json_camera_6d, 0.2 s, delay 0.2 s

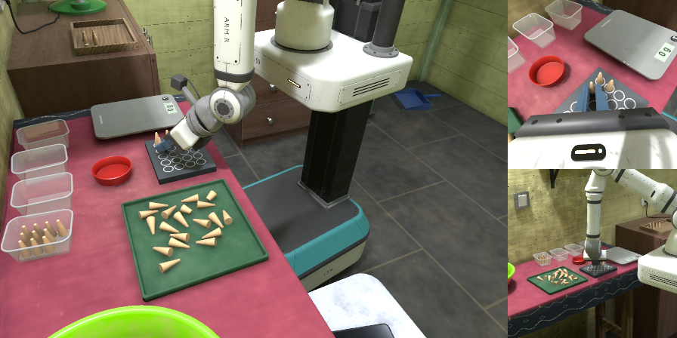R -200 -53 812, -72 33 61, 35 -58 73, 11. Base. Camera 506, 4 -78 -62
{"arm": {"position": [-0.200, -0.053, 0.812], "rotation": [-0.595, -0.744, -0.304, 0.355, -0.582, 0.731], "gripper": 0.011}, "base": [0.000, 0.000, 0.000]}

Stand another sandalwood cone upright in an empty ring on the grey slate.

{"arm": {"position": [-0.201, -0.052, 0.814], "rotation": [-0.593, -0.745, -0.304, 0.354, -0.581, 0.732], "gripper": 0.018}, "base": [0.000, 0.000, 0.000]}
